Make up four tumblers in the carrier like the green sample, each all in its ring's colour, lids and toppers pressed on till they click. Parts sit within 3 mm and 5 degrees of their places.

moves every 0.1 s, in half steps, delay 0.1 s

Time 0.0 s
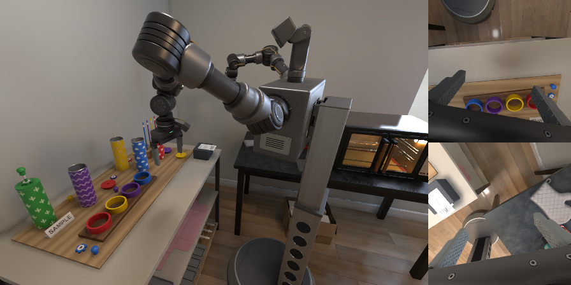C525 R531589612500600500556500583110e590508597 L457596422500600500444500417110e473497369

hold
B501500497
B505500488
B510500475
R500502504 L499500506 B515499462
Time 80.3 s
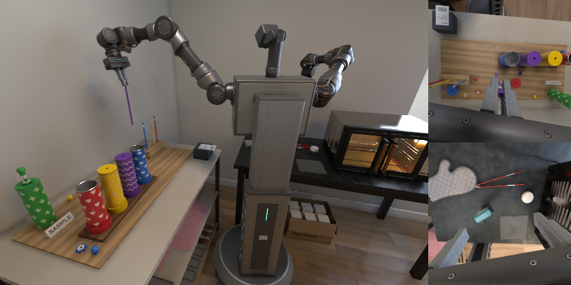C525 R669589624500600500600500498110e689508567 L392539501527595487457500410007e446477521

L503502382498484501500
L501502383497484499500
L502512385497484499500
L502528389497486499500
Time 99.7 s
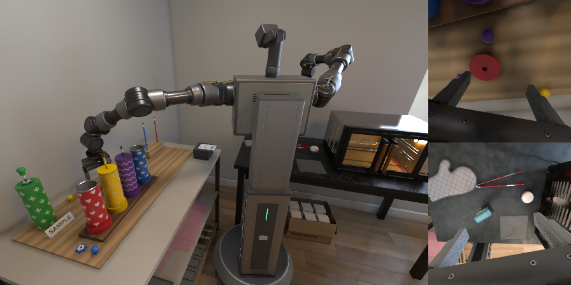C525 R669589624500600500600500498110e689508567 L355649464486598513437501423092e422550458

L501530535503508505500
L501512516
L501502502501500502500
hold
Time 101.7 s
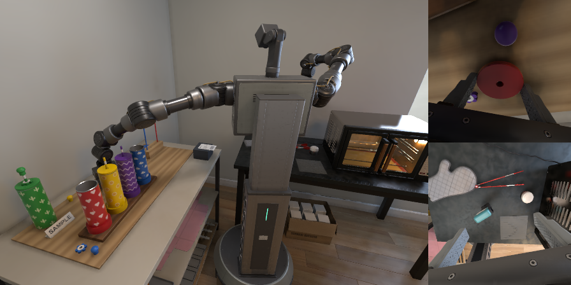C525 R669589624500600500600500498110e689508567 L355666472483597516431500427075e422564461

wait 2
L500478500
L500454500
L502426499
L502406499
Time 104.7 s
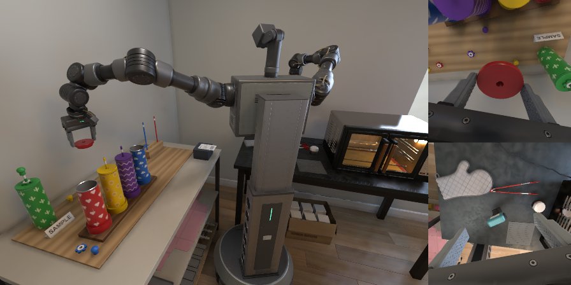C525 R647589638500600500599500513110e676508584 L360591441480597513443500418075e437513437

B500500533
L502496503 B500500515
R506502501 L500498507
hold
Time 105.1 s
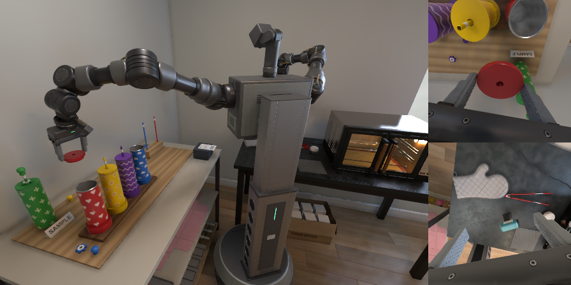C525 R630588645500600500597500523110e665508595 L366591418479597512452500412075e443513422

R503500501
hold
hold
hold
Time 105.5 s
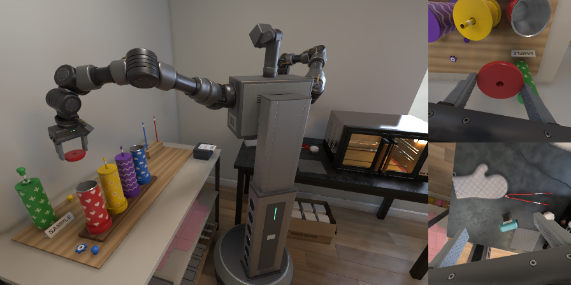C525 R632589645500600500597500523110e665508594 L365591420479597512452500413075e443513423

hold
L507504496500508500500
L511510488500516500500
L519516478500524500500
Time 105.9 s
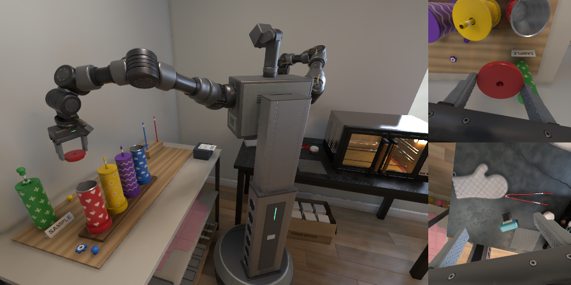C525 R632589645500600500597500523110e665508594 L366591420479597512450500413075e443513423

L525520472500532500500
L528522473500536500500
L529522472500536500500
L528522470500536500500
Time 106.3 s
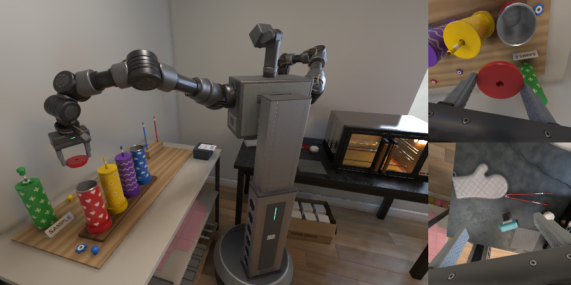C525 R632589645500600500597500523110e665508594 L370595415482597517433500426075e445514421

L528524470500536500500
L528524470500536500500
L528524470498536501500
L528524470498536501500
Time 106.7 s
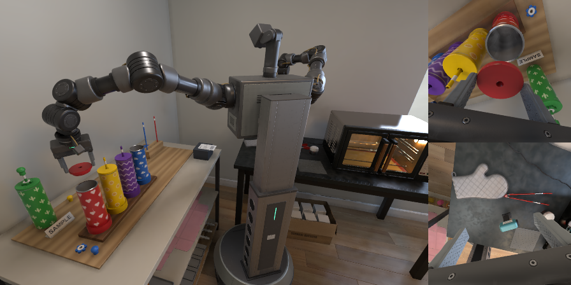C525 R632589645500600500597500523110e665508594 L376600409487597521416500446075e445516419

L527522471499534498500
L519516478499528498500
L515512486500518500500
L507506493500510500500
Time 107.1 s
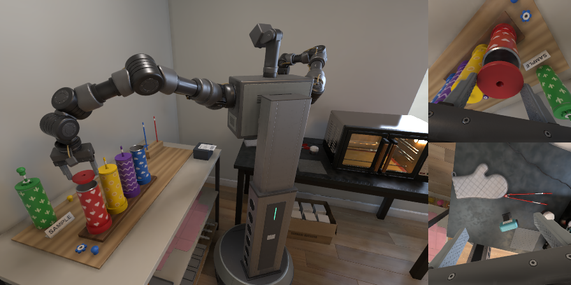C525 R632589645500600500597500523110e665508594 L381605403492597523406500467075e445518419

hold
hold
hold
hold
L499510498
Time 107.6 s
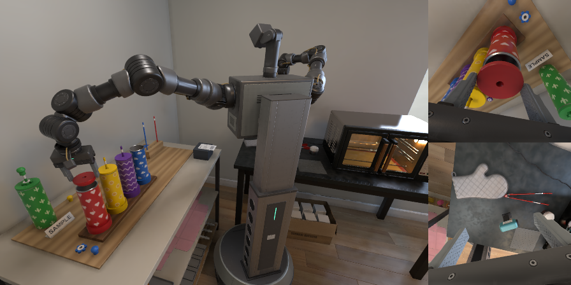C525 R632589645500600500597500523110e665508594 L382605402493597523404500472075e444518419

L501518497
L499518498
L499514498
L500514500
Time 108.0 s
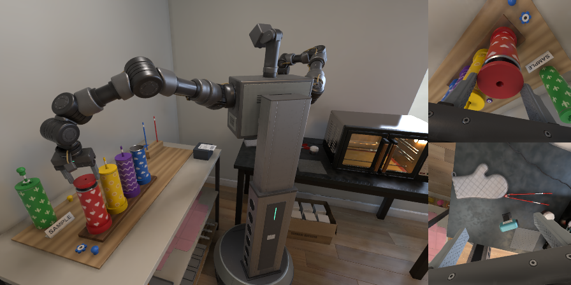C525 R632589645500600500597500523110e665508594 L382608402493597523404500471075e444520419

L500512500
L500512500
L502514499
L500518500
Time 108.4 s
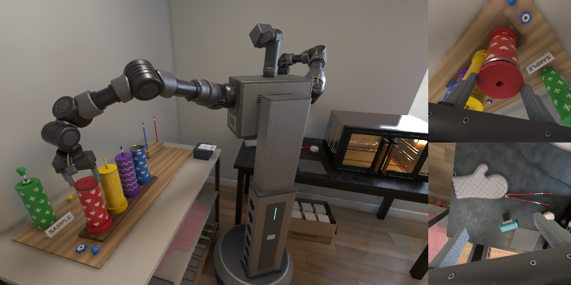C525 R632589645500600500597500523110e665508594 L382611402493597523404500471075e443522419

L499518498
L499518498
L498524501
L497526499
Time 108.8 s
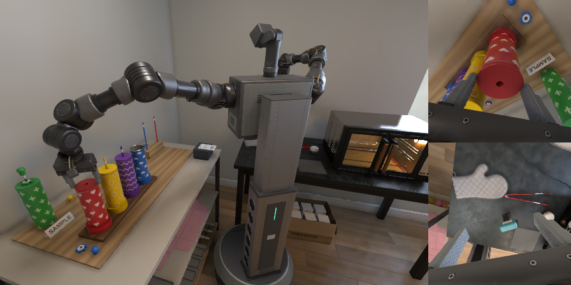C525 R632589645500600500597500523110e665508594 L382613402493597523404500471075e443523418

hold
hold
hold
hold
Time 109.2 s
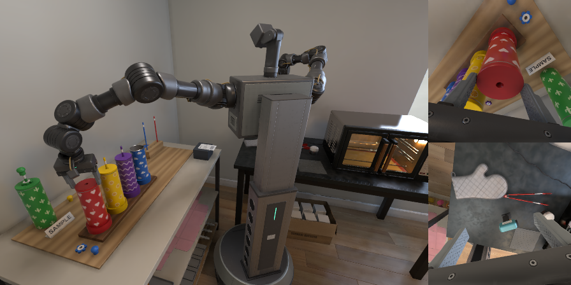C525 R632589645500600500597500523110e665508594 L382613402492597524404499472075e443524418

L498512501
L500506500499500498513
L500504500
hold
hold
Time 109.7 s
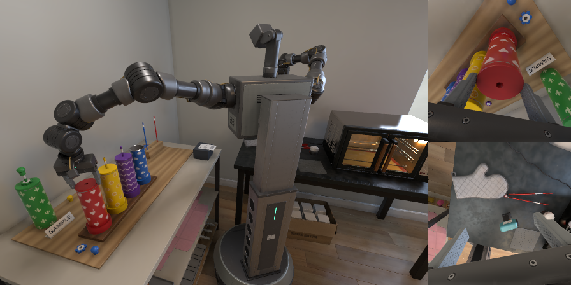C525 R632589645500600500597500523110e665508594 L382613402492597523404499472075e444523418

L501496502
L501476502
L500452500
L502424499
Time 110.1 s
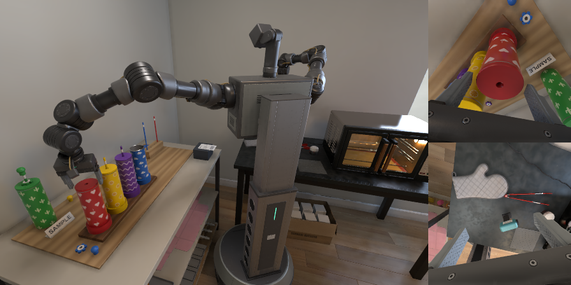C525 R631589645500600500597500523110e665508594 L382612402493597523404500471088e444522418

L502408499
L501418502
L501442502
L500470500
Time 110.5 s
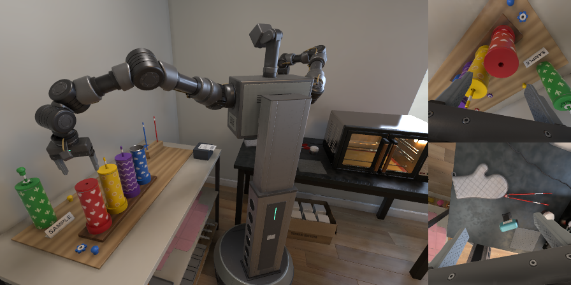C525 R632589645500600500597500523110e665508594 L382596402493597523404500471088e445512421

hold
hold
hold
hold
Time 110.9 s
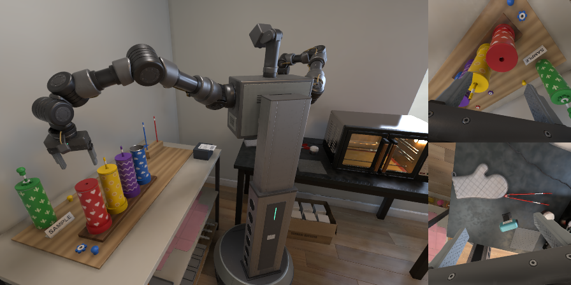C525 R632589645500600500597500523110e665508594 L382592402493597523404500471088e446510422

L501500502 B500500495
B500500482
R502500499 L499500503 B500500463
R504500500 B500500448
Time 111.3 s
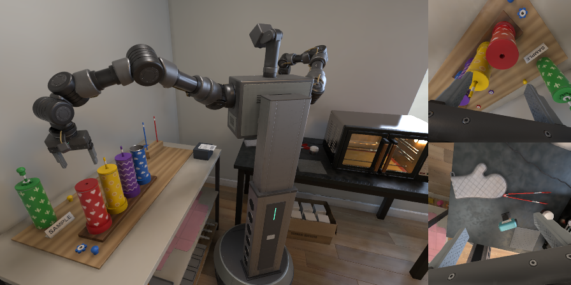C525 R635589643500600500598500521110e668508592 L380592406493597523404500473088e444510425

L500498504 B500500441
L502498503 B500500442
B500500450
B500500464
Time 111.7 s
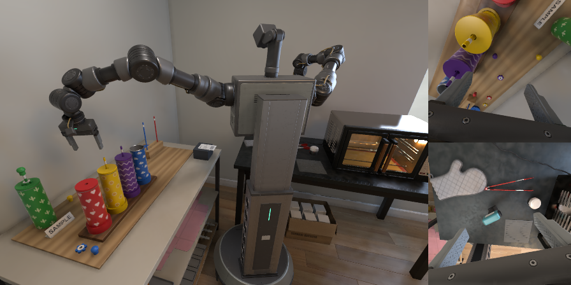C525 R661589630500600500600500504110e684508574 L370592440497597524400500490088e436510447

L498502497 B500500483
R496498500 L498502494
R496500500
hold
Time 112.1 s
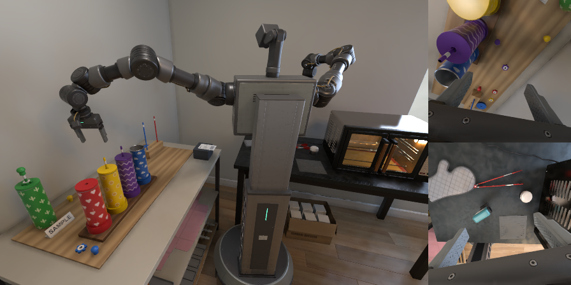C525 R671589623500600500600500497110e690508566 L367592453499597524400500497088e433510456

hold
hold
L507500522498506501460
L510502548497514502460
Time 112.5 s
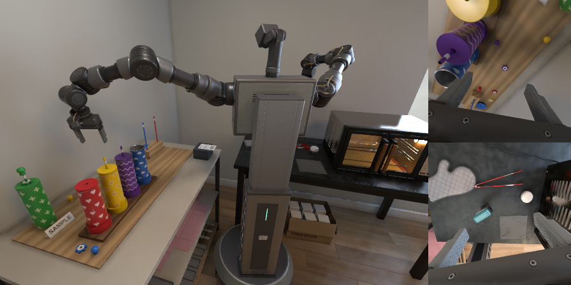C525 R670589624500600500600500497110e690508566 L367592452499597524400500497088e434510456

L516504577495522503460
L521504599492526505460
L524504608492528505463
L524504611493530507500
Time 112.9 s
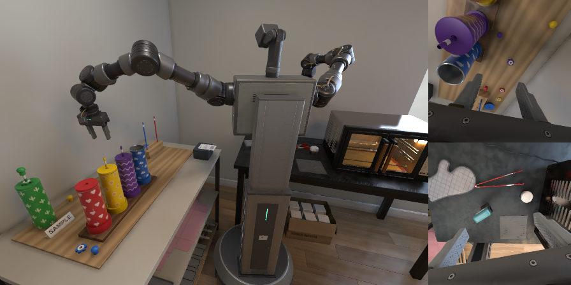C525 R670589624500600500600500497110e690508566 L370593466500598520401498510050e436505457

L523504609493530507500
L523506609492530505500
L523506609493530504500
L524506611493530504500
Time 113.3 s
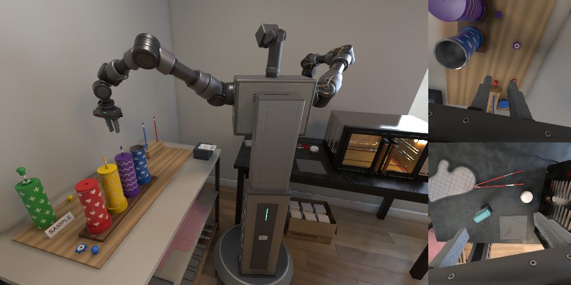C525 R670589624500600500600500497110e690508566 L375594489499599514405494531028e435500464

L524504611493530504500
L525506612492532505500
L522504612493532507500
L521506610493530507500
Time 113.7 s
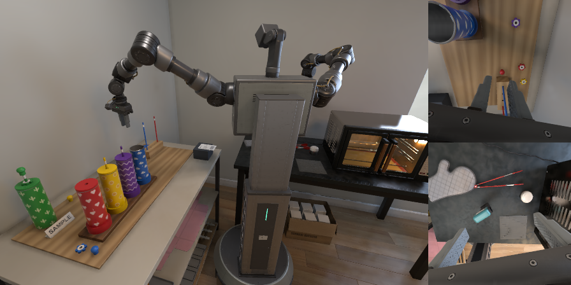C525 R670589624500600500600500497110e690508566 L379595512498600509415494552028e431497476

L520506609494530506500
L523506609493530504500
L523504609492530505500
L523504609492530505500e491500594
